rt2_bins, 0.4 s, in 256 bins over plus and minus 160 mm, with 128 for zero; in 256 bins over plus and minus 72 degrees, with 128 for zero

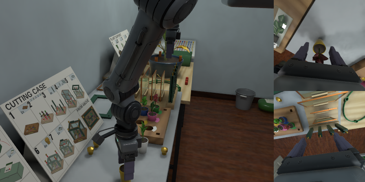R 289 -304 276, 0 0 -100, 0 -100 0, 94. L 345 364 52, 0 0 -100, 49 -87 0, 70. Base. Camera 182 961 571, 20 -90 -38, -97 -23 3

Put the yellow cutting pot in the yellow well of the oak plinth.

0 128 128 128 128 128 128 0 128 128 128 128 128 128 157 128 128 128
